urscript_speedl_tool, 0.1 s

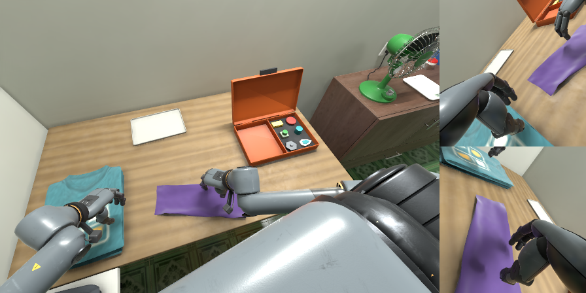R -20 690 294, 2 100 3, -84 0 55, 50, tips 17 14 124, 27 80 125, 6 80 125, -16 80 121. L -334 623 196, -1 100 -2, -14 -2 -99, 40, tips 17 -19 124, 26 -75 125, 6 -75 124, -15 -75 121. Base. Camera 754, 0 81 58, 100 0 0

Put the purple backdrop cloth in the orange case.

speedl(in_tool([0.038, 0.059, -0.001, -0.04, 0.03, -0.74]), a=5) # right
rq_move(122) # right
set_thumb([0.000, 0.000, 0.000]) # right
set_index([0.000, 0.000, 0.000]) # right
set_middle([0.000, 0.000, 0.000]) # right
set_ring([0.000, 0.000, 0.000]) # right
speedl(in_tool([0.000, 0.000, 0.000, 0.00, 0.00, 0.00]), a=5) # left
rq_move(147) # left
set_thumb([0.000, 0.000, 0.000]) # left
set_index([0.000, 0.000, 0.000]) # left
set_middle([0.000, 0.000, 0.000]) # left
set_ring([0.000, 0.000, 0.000]) # left
set_base([0.000, 0.000, 0.00])
